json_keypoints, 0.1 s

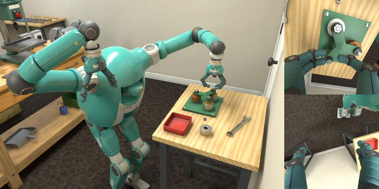R 280 -299 1161, 0 0 -100, 0 100 0, 126, tips 0 -75 146, 12 74 147, -12 74 147. L 455 320 963, -2 0 -100, -91 -42 1, 24, tips 0 21 130, 12 -20 131, -12 -20 130. Base. Camera 957 -748 1591, -61 62 -50, 73 68 -5
{"right": {"points": [280.1, -299.8, 1281.0, 280.3, -372.5, 1160.8, 280.4, -226.4, 1161.2], "thumb": [0.0, -74.9, 145.6], "index": [11.5, 73.6, 146.7], "middle": [-11.5, 73.6, 146.7]}, "left": {"points": [457.3, 319.6, 1082.6, 435.3, 310.7, 962.9, 475.3, 329.3, 962.3], "thumb": [0.0, 21.4, 129.6], "index": [11.5, -19.8, 130.5], "middle": [-11.5, -19.8, 130.3]}, "base": [0.0, 0.0, 0.000]}

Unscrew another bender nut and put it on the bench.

{"right": {"points": [280.2, -299.8, 1281.0, 280.4, -372.6, 1160.8, 280.5, -226.5, 1161.2]}, "left": {"points": [451.1, 338.2, 1083.8, 427.3, 338.3, 964.1, 471.5, 338.1, 963.5], "thumb": [0.0, 21.8, 129.8], "index": [11.5, -19.5, 130.7], "middle": [-11.5, -19.9, 130.2]}}
